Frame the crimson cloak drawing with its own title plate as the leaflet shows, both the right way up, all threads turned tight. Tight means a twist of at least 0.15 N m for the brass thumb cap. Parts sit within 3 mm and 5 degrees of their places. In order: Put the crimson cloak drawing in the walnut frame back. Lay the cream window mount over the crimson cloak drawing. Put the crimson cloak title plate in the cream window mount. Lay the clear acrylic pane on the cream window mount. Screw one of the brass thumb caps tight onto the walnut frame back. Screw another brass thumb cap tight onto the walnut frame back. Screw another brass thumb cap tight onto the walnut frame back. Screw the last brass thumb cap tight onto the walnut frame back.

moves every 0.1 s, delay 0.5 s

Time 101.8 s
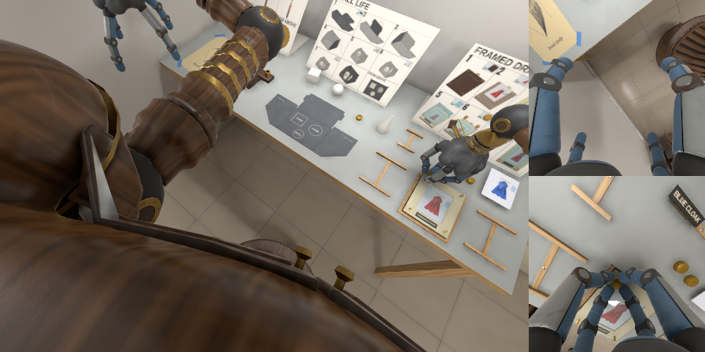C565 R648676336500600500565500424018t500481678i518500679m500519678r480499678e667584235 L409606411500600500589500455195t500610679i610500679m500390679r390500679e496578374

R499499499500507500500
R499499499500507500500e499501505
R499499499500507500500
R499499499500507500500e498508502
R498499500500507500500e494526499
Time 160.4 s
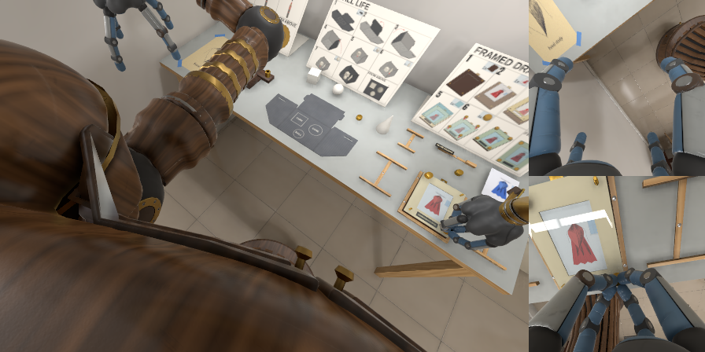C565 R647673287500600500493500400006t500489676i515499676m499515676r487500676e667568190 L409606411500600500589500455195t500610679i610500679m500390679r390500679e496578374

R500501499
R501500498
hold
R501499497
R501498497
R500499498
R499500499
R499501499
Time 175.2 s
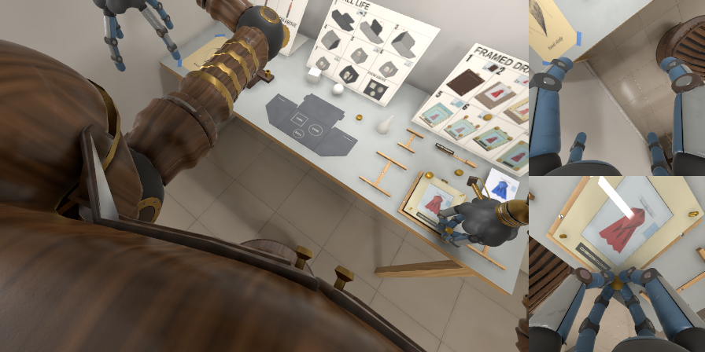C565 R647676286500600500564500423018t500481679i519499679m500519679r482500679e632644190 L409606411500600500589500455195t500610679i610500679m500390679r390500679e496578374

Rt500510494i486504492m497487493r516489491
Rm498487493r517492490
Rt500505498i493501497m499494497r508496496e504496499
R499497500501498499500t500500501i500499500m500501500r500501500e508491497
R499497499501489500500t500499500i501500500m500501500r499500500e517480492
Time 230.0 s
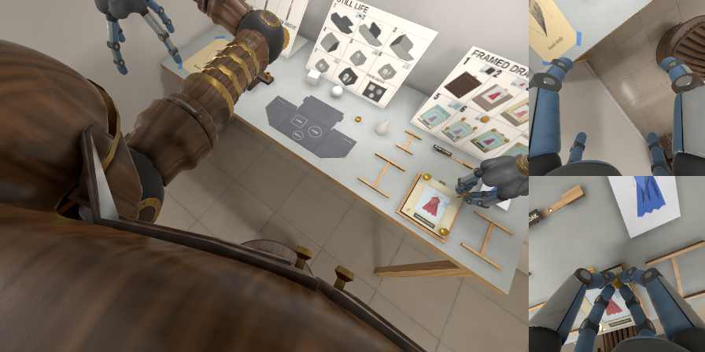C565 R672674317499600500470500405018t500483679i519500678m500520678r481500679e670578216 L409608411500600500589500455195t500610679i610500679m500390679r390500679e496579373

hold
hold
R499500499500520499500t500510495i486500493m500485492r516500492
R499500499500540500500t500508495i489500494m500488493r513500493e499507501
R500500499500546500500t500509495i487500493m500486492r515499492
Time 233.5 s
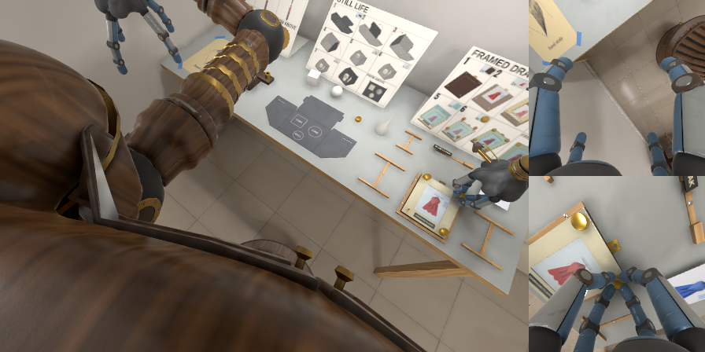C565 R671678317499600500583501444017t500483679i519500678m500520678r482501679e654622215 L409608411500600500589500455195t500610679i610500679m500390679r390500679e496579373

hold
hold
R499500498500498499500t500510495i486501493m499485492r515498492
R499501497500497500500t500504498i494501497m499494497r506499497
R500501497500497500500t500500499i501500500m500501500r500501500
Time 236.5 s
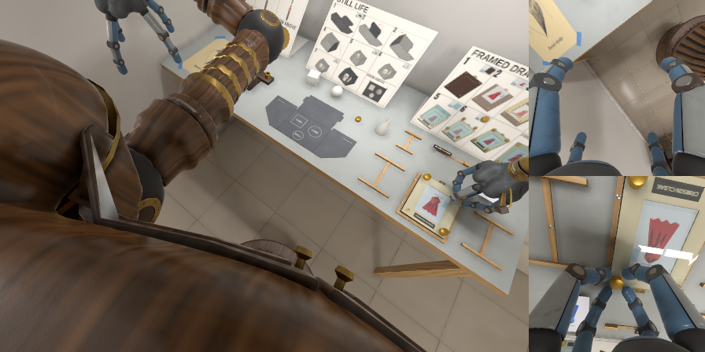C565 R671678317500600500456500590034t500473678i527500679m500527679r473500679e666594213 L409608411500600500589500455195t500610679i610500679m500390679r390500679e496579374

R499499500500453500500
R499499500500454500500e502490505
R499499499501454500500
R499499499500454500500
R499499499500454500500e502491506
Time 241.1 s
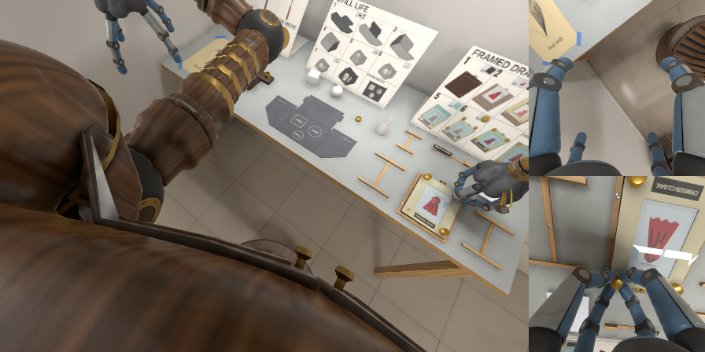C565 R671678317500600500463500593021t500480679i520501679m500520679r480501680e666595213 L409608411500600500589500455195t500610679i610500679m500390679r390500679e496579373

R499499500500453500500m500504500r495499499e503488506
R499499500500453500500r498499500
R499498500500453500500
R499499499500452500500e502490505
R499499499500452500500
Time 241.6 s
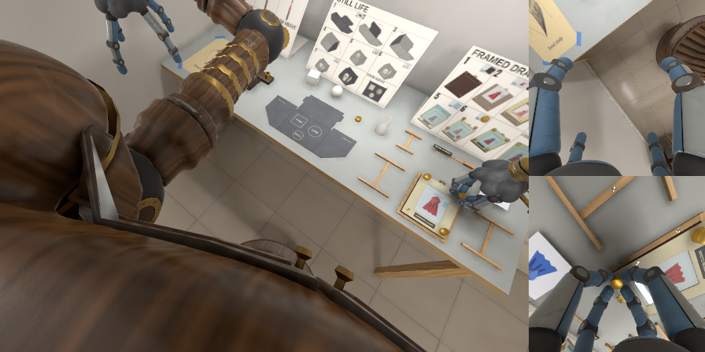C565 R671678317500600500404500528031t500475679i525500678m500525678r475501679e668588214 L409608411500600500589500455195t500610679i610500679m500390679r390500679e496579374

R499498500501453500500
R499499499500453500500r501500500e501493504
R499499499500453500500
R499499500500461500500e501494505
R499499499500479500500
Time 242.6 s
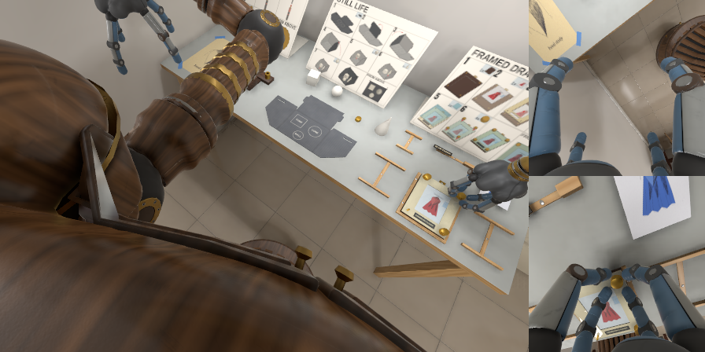C565 R671678317500600500478500402034t500473679i526500679m500527678r473500679e670578216 L409608411500600500589500455195t500610679i610500679m500390679r390500679e496579374

R499500499500508500500t500506500i495500500m500495500r505500500
R499499499500523500500t500506500i495500500m500494500r505500500e500502505
R499499500500539500500t500501500i495500500m500494500r505500500
R499499499500546500500t500500499i499500500m500494500r505500500
R499499499500547500500t500505497i495501497m500496497r503499498
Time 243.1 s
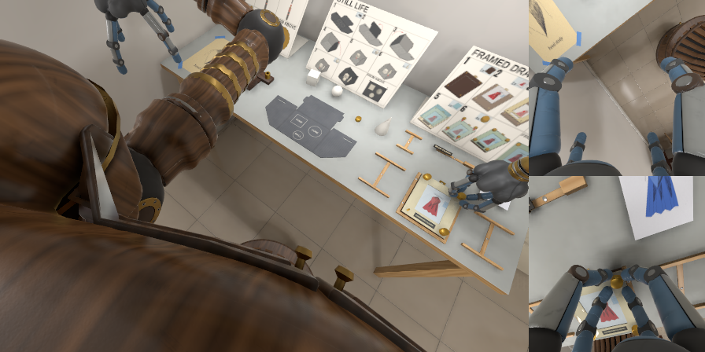C565 R671678317499600501474500403026t500478679i522500679m500524679r477500679e669579216 L409608411500600500589500455195t500610679i610500679m500390679r390500679e496579374

R499500499500547500500t500513494i485501492m499487492r513499492e498510502
R499500499499547500500t500520490i476501486m499478486r522499486
R499499499499547500500t500521488i473501483m500474484r527499483e498510503
R498498499500547499500i475500484
R498498499500547499500t500519489e498510503
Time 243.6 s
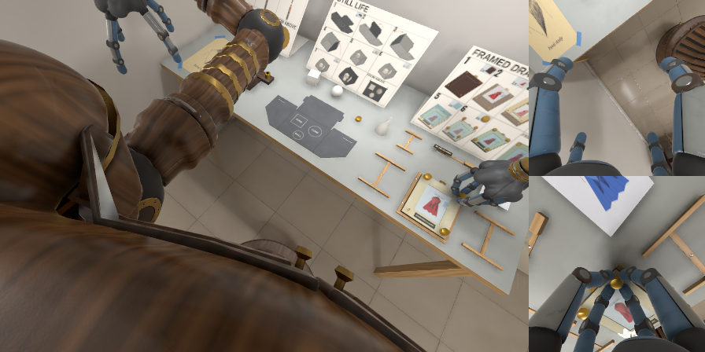C565 R671678317499600501420500440021t500479680i520499680m501519680r480501680e669583214 L409608411500600500589500455195t500610679i610500679m500390679r390500679e496579374

R498498499500547500500
R498498499500547501500e498510504
R499499500500547500500
R499498500500547500500
R499498499500547500500
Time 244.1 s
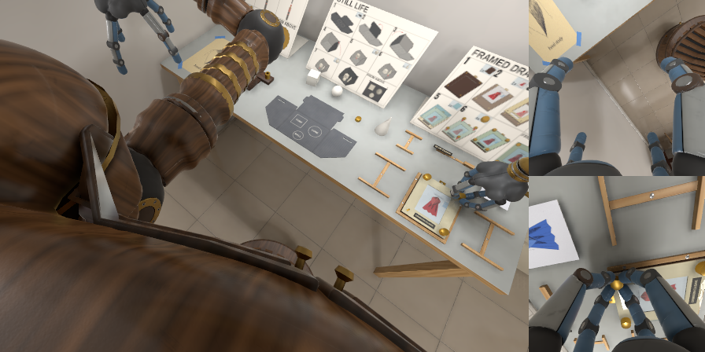C565 R671679317501600500404501526017t500482679i518500678m500519679r481501679e668588213 L409608411500600500589500455195t500610679i610500679m500390679r390500679e496579373

R499499499500547500500e496513503
R499499499500547500500
R498498499500548500500e496514504
R499498499500549500500
R499499499500549500500e494516504
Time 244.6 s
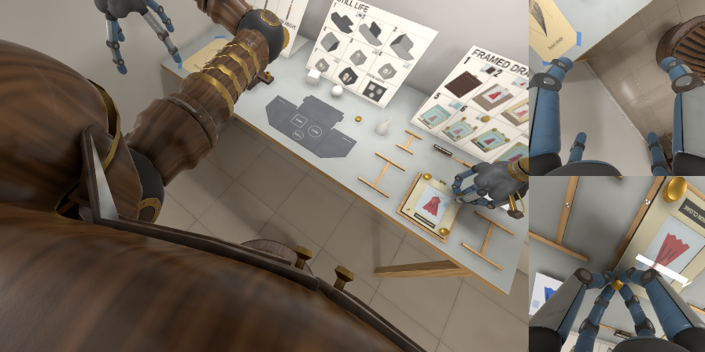C565 R671679317500600500461500592017t500482679i518500678m500519679r481501678e666595213 L409608411500600500589500455195t500610679i610500679m500390679r390500679e496579374

R499499499500550500500
R499499499500550499500e493517504
R499499499500549499500
R499499500500549500500e493517505
R499499499500550500500i474500484m495473483
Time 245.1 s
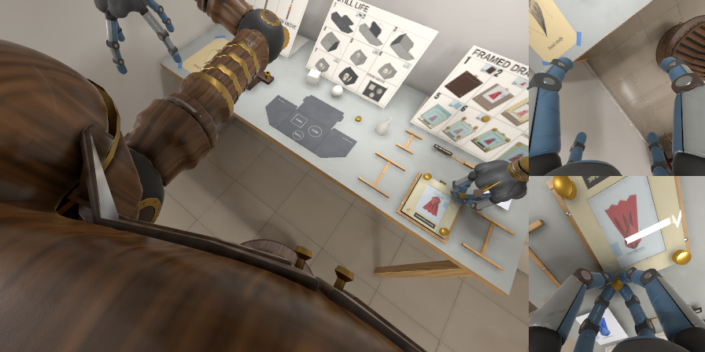C565 R671679317500600500550500587017t500482679i518500679m501519679r482501678e663603212 L409608411500600500589500455195t500610679i610500679m500390679r390500679e496579373

R499499499500550500500m491473483
R499499499500549500500t500516491i477499486m488477486r523497486e491518506
R499499499500549500500t500518490i474499484m488475484r526497484
R499499499499551499500m487475484e489518508
R499499499499552499500r526497483
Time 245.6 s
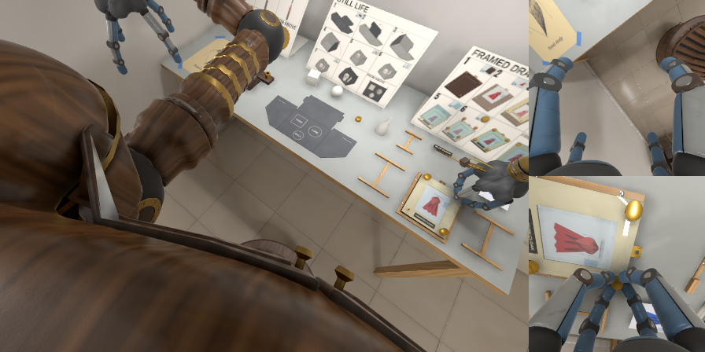C565 R671679317500600500599500510016t500483679i519500679m508518678r482502678e659613213 L409608411500600500589500455195t500610679i610500679m500390679r390500679e496579373

R499499498500552499500m487475484e487520509
R498499498500551499500
R498499498499536500500e492512508
R498499499499515500500i475499485m486475484
hold
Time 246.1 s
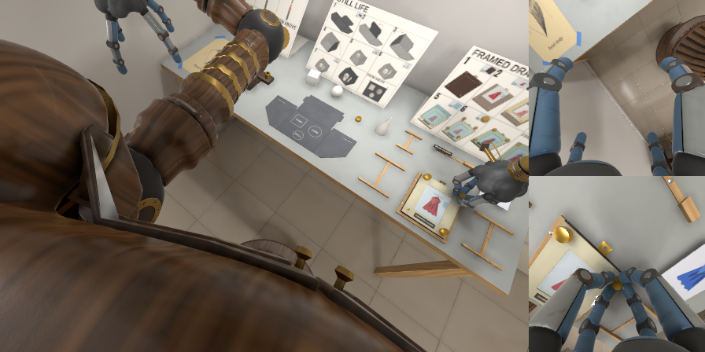C565 R671679317499600500565501424016t500482679i518500679m505518678r481501679e652625215 L409608411500600500589500455195t500610679i610500679m500390679r390500679e496579373

hold
hold
R498497498499498499500t500510495i487499493m496487493r514500492
R498496498499493499500t500501500i500499500m501500500r501500500
R498496499499475500500t500499500i501500500m500501500r499500500
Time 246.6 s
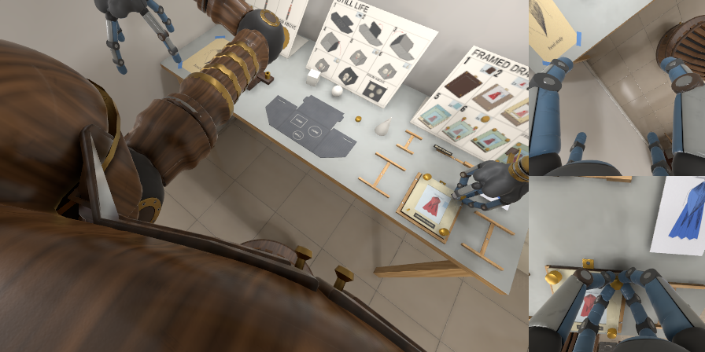C565 R672679317499600501518501402016t500482679i518500679m504518678r481500679e648630217 L409608411500600500589500455195t500610679i610500679m500390679r390500679e496579373

R498497499499457500500t500499500i502500500m499502500e514480499
R498497499500449500500t500499499i501500499m499502499r499500499
R498498499500447500500t500499499i501500499m500502500r497500500e515476497
R499499500500448500500t500494498i506499499m499506500r493501500
R500499500500450500500i506499499m497506500r495501500e512478499
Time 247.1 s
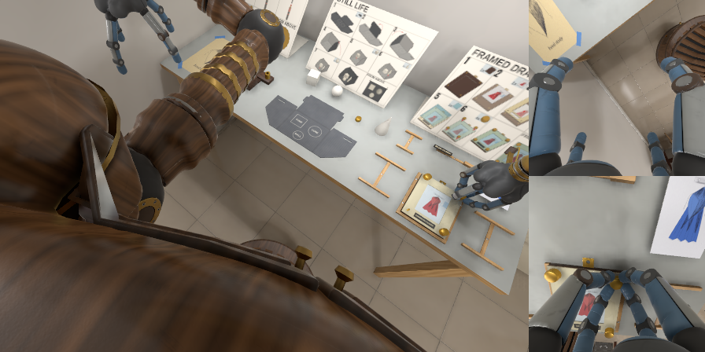C565 R672678317499600500534501406020t500480680i520500680m505520679r479499680e649629216 L409608411500600500589500455195t500610679i610500679m500390679r390500679e496579373

R499499499500451501500t500496500i504499500m497504500
R499498499500451501500i501500500r499500500e510480500
R499498500501451500500m499500500
R500498500501451500500e509481501
R499499499500451501500
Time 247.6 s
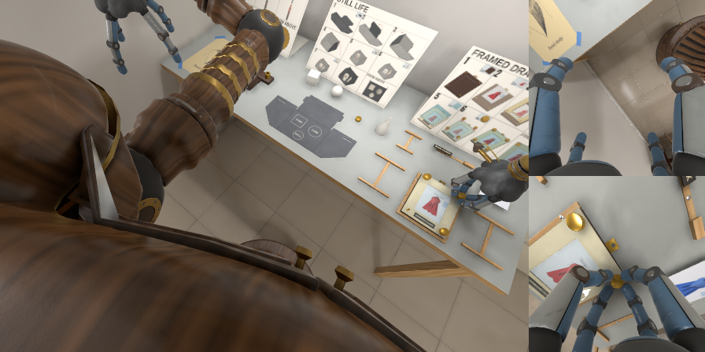C565 R671678317500600499597500475031t500474679i526500678m503525679r474500679e657617214 L409608411500600500589500455195t500610679i610500679m500390679r390500679e496579374

R499499499500451500500e508482503
R499499500500451500500
R499498499500451500500
R499498499500451500500e506483504
R499499499500451500500
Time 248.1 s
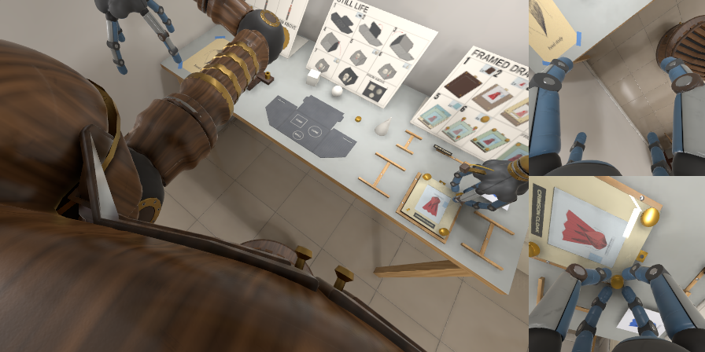C565 R672678317500600500577500564034t500473679i527500679m501526679r473500679e662606213 L409608411500600500589500455195t500610679i610500679m500390679r390500679e496579374

R499499500500452500500
R499499500500453500500e504487504
R499498499500454500500
R499498499500453500500e504486505
R499499499500453500500
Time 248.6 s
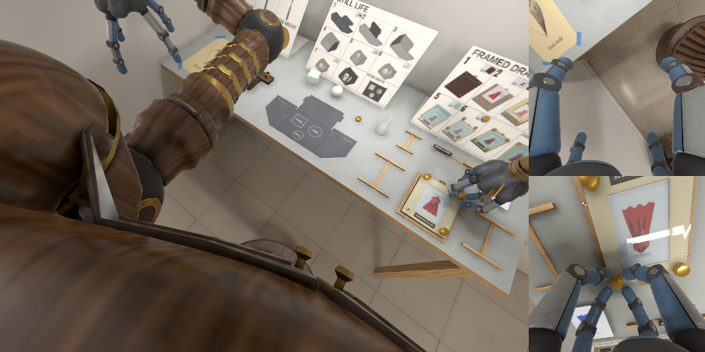C565 R671678317501600500493500600034t500473679i527500679m501526679r473500679e665597213 L409608411500600500589500455195t500610679i610500679m500390679r390500679e496579374

R499499499500453500500
R499499500500453500500e503489506
R499499500500453500500
R499498499500453500500
R499498499500453500500e502490505
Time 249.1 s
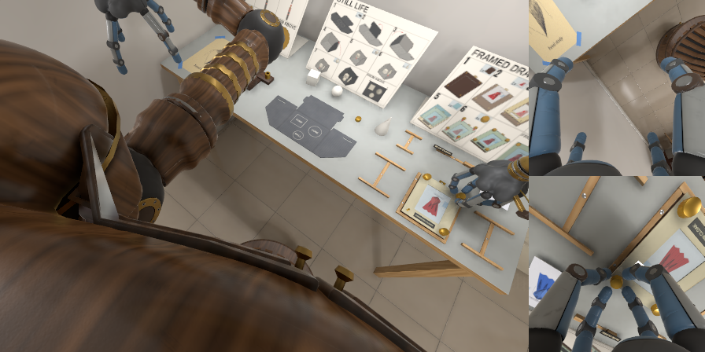C565 R671678317501600500417500556034t500473679i527500679m501526679r473500679e667590213 L409608411500600500589500455195t500610679i610500679m500390679r390500679e496579374

R499499499500453500500
R499499500500454500500e502490507
R499499500500454500500
R499498499500453500500
R499499499501453500500e501493505
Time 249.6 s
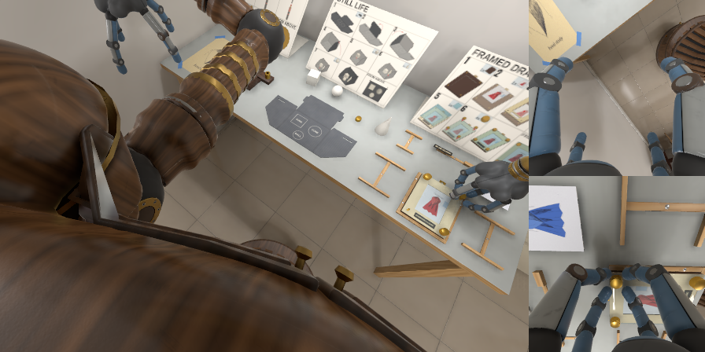C565 R671678317500600500405500470034t500473679i527500679m501526679r473500679e669584214 L409608411500600500589500455195t500610679i610500679m500390679r390500679e496579374

R499499499501467500500
R500498499500487500500
hold
R499499500
hold
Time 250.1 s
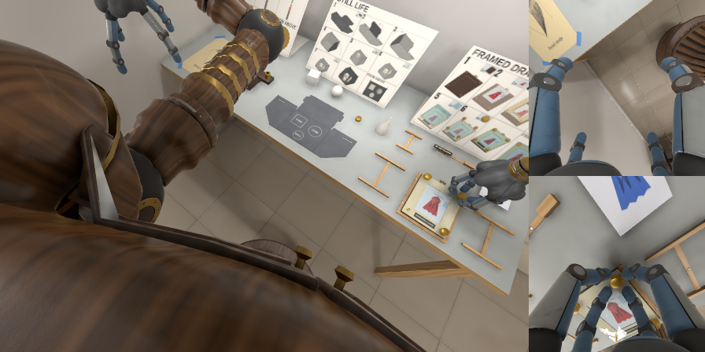C565 R671678317500600500465500406034t500473679i527500679m501526679r473500679e669579216 L409608411500600500589500455195t500610679i610500679m500390679r390500679e496579374

hold
R499500499500501500500t500504500i497500500m499497500r504500500
R499500499500502500500t500506500i495500500m499495500r505500500
R499500499500503500500r505500500
R499499500500507500500t500506500i495500500m500495500r506500500
R499499500500523500500t500501500i495500500m500495500r506500500
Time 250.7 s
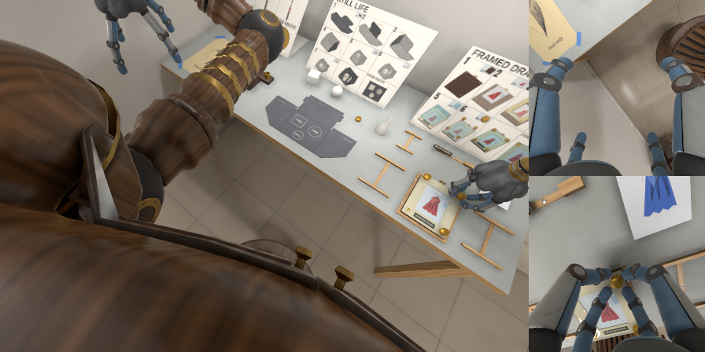C565 R671678317500600500475500403034t500473679i527500679m501526679r474500679e670578216 L409608411500600500589500455195t500610679i610500679m500390679r390500679e496579374

R499499499500539500500i495500500m500495500r506500499e499508501
R499499499500546500500t500504498i497500498m500497498r503500498
R499499499500547499500t500512494i488501493m500489493r513499492
R499499499500547499500t500518490i479501487m500480487r522499486e498510501
R499499499500547500500t500520489i475501485m500475485r527499483e499506504
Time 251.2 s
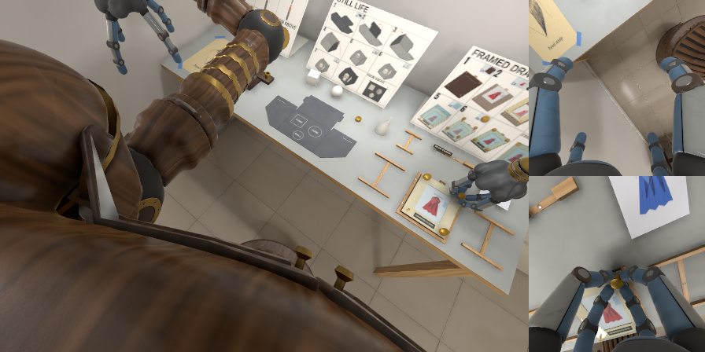C565 R671679317499600500458500409022t500480680i521500679m500521679r480500680e669580216 L409608411500600500589500455195t500610679i610500679m500390679r390500679e496579373

R499498499500547500500i476501485m500476485
R499498499500547500500t500518490
R498498499500547500500r526498484
R498498499500547500500e498509504
R498498499500547500500
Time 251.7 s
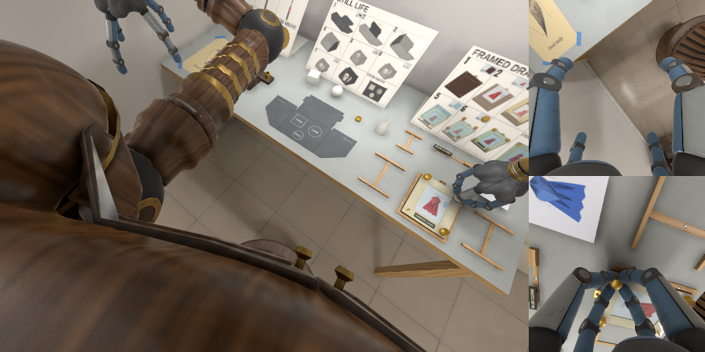C565 R671679317500600500403500476017t500481678i519500678m500518678r482501678e668584214 L409608411500600500589500455195t500610679i610500679m500390679r390500679e496579373

R498498499500547500500
R499498499500547500500e496515503
R499498499500547501500
R499499499500547500500e497512504
R498498499499548500500
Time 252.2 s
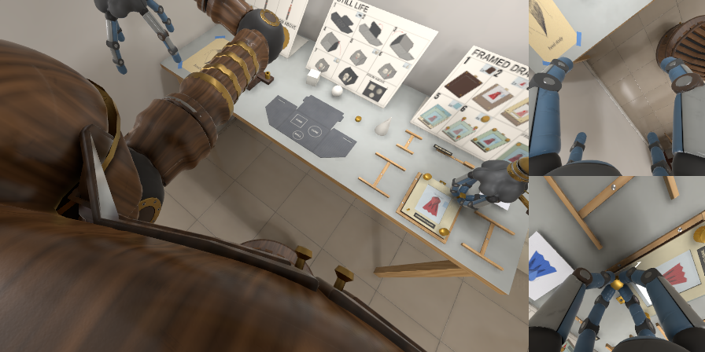C565 R671679317501600501421500561017t500482679i518500678m500519678r482501678e667590213 L409608411500600500589500455195t500610679i610500679m500390679r390500679e496579373

R498498499500548500500
R499499499500549500500e495515503
R499499499500549500500
R499498499500549500500
R499498499501550500500m499475484r526497484e493517503
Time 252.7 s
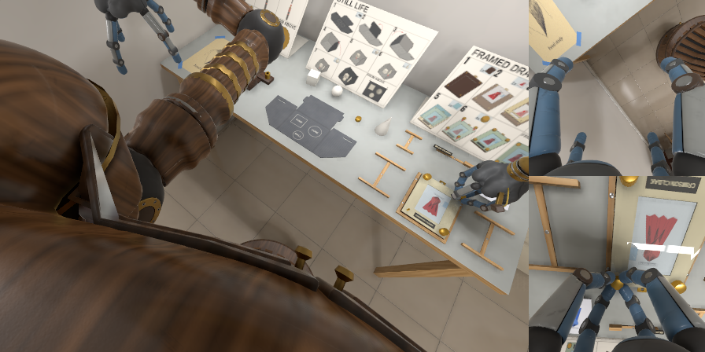C565 R671678317500600499509501600017t500482678i519500678m500519678r482501678e665598213 L409608411500600500589500455195t500610679i610500679m500390679r390500679e496579373

R499498499500550500500
R499498499500549499500e492517505
R499499499500549499500
R499499499500549499500e491518505
R499499500500549499500
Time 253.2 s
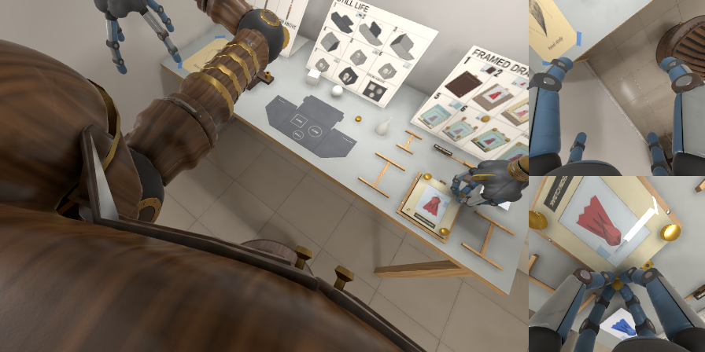C565 R671679317500600499581501559017t500482678i519500678m500519678r482501678e661607213 L409608411500600500589500455195t500610679i610500679m500390679r390500679e496579373

R499499499500550499500e490519506
R499498499500551499500
R499498499500551499500m497475485r525496484e489519507
R499499499500551499500
R499499499500551499500e487519510
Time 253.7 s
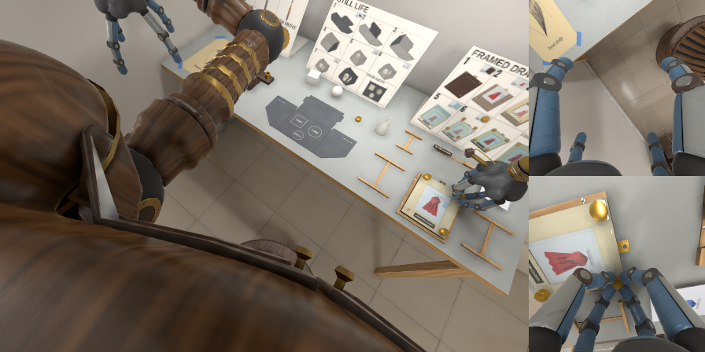C565 R671679317499600499592501461017t500482678i519500678m501519678r482501678e656618214 L409608411500600500589500455195t500610679i610500679m500390679r390500679e496579373

R499499499499536499500
R499499499499515499500
hold
hold
R499497499499498500500t500511494i484500491m499483491r517498491
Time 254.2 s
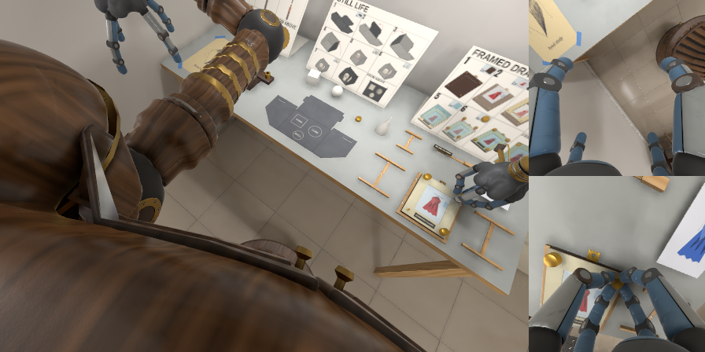C565 R671679317499600501528501404017t500482679i519500678m500519678r482500678e649629216 L409608411500600500589500455195t500610679i610500679m500390679r390500679e496579373

R499495499499493500500t500503499i496500498m500496498r504500498
R499496499500476499500t500499500i501500500m500501500r499500500e510487499
R499497499500458499500t500499500i502500500m500501500e514480496
R499497499500449500500t500499499i502500500m500502500r499500499
R499497499500448500500t500499499i502500500m500503500r498501499e514477498
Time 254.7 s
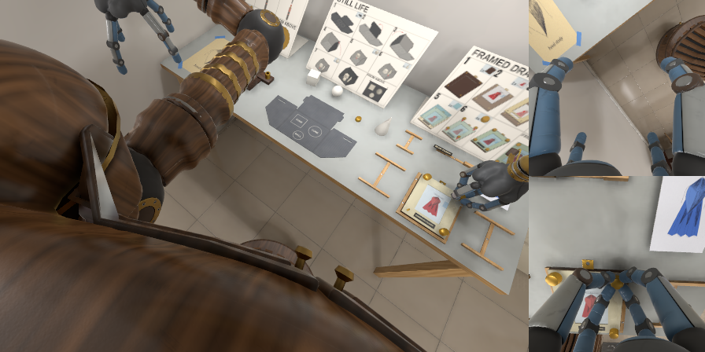C565 R672679317499600500516500401017t500482679i519500678m500519678r482500679e648631217 L409608411500600500589500455195t500610679i610500679m500390679r390500679e496579373

R499499499500448500500t500495499i506500500m501506500r493500500
R499499499500449501500t500494500i507499500e513478499
R499499500500450501500t500496500i504500500
R500498500500451500500i501500500e510480501
R499499500500452500500i499500500
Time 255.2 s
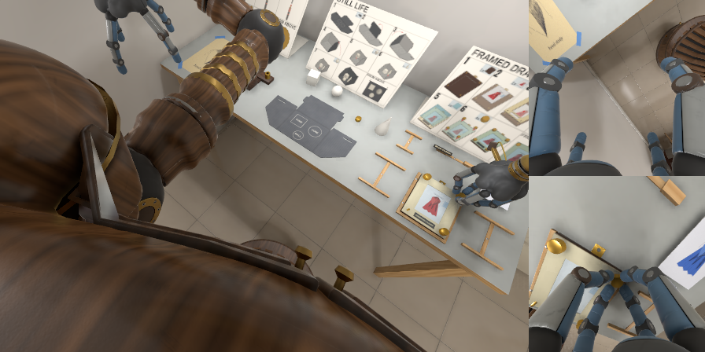C565 R671678317500600500578500437024t500479679i523501679m499522679r479500679e654622215 L409608411500600500589500455195t500610679i610500679m500390679r390500679e496579374

R499499499500452501500e509481501
R499499499500452501500
R500498500501452500500e507483502
R499498500500452500500
R499498499500452500500e506484503
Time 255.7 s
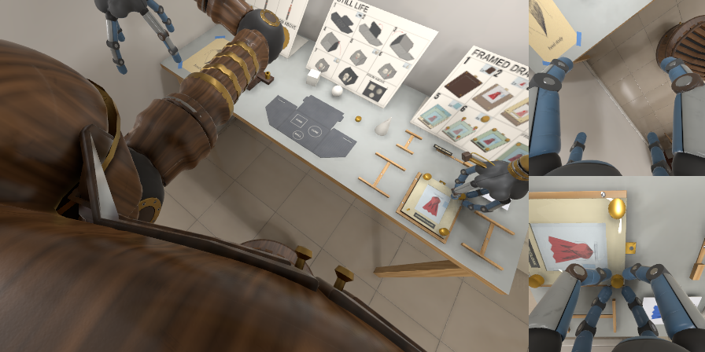C565 R672678317501600499596500527034t500473679i527500679m500526679r473500679e660611213 L409608411500600500589500455195t500610679i610500679m500390679r390500679e496579374

R499499499500452501500
R499499499500452500500e506483504
R499499500500452500500
R499498499500452500500
R498499499500451500500e504487504
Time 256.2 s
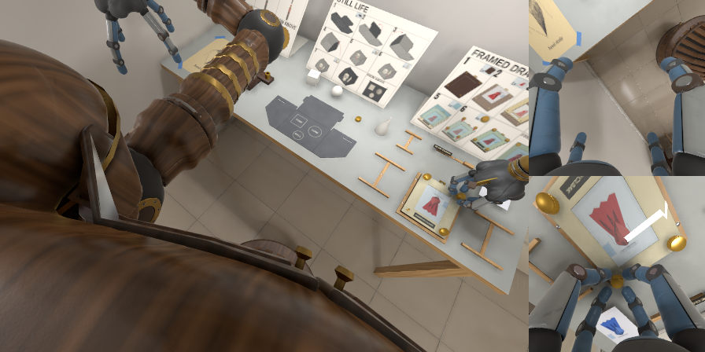C565 R672678317501600500536500593034t500473679i527500679m500526679r473500679e664601213 L409608411500600500589500455195t500610679i610500679m500390679r390500679e496579374

R499499499500451500500
R499498500500452500500
R499499500500452500500e503488505
R499499499500452500500
R499499499500453500500e503488506
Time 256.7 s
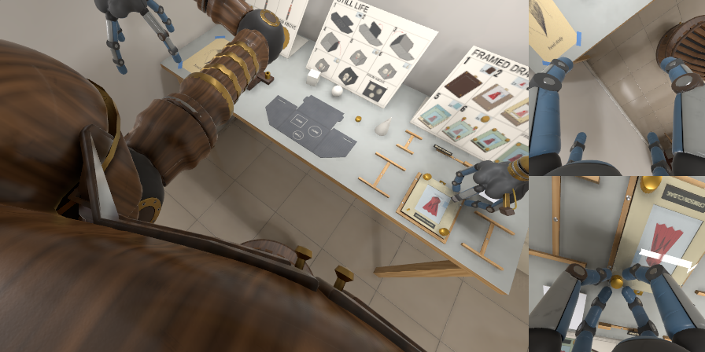C565 R671678317501600500439501579034t500473679i527500679m500526679r473500679e667592213 L409608411500600500589500455195t500610679i610500679m500390679r390500679e496579374

R499498499500454500500
R499498500500454500500
R499499500500454500500e501493504
R499499500500454500500
R499499499500454500500e502490506
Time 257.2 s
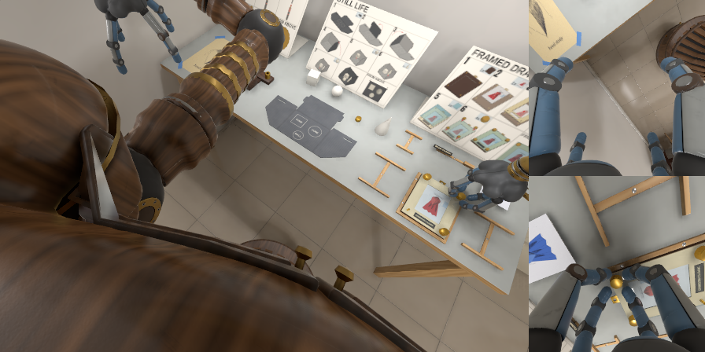C565 R671678317500600500400500508034t500473679i527500679m500526679r473500679e668585214 L409608411500600500589500455195t500610679i610500679m500390679r390500679e496579374

R499499499500454500500
R499498499500454500500
R499498499500463500500e501494505
R500499499500482500500
hold
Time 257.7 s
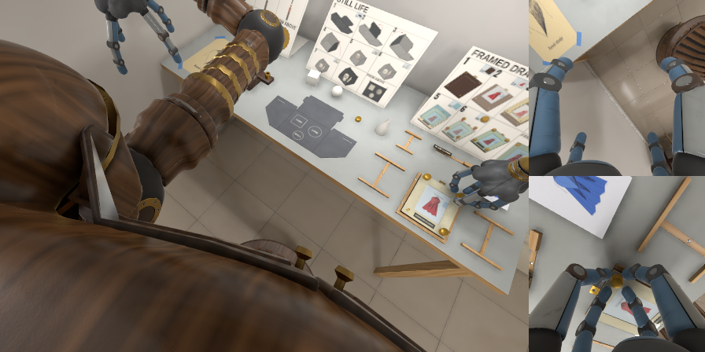C565 R671678317500600500437500422034t500473679i527500679m500526679r473500679e669580216 L409608411500600500589500455195t500610679i610500679m500390679r390500679e496579374

R498499500501500501500
hold
R499499499500500500500
Rt500505500i496500500m500495500r505500500
R499500500500502500500
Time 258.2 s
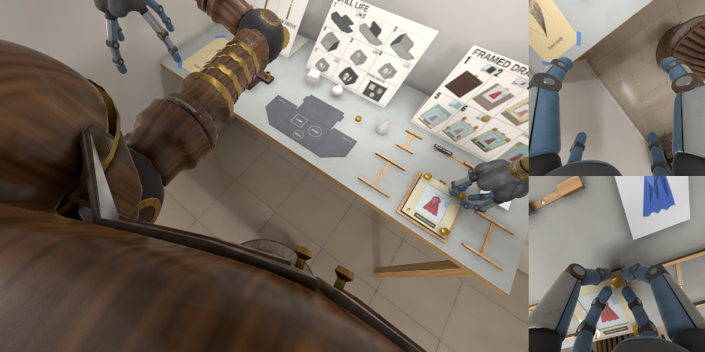C565 R672678317500600500475500403034t500473679i527500679m500526679r473500679e670577216 L409608411500600500589500455195t500610679i610500679m500390679r390500679e496579374

R499500500500503500500t500505500i495500500m500495500r506500500
R499500499500504500500t500505500i495500500m500495500r506500500
R499499499500513499500t500505500i495500500m500495500r506500500
R499499499500530499500t500499500i495500500m500495500r506500500
R499499499500542500500t500504498i494500497m499494497r506500497e499507503
R499500499500546500500t500512493i485500491m499485491r516500490
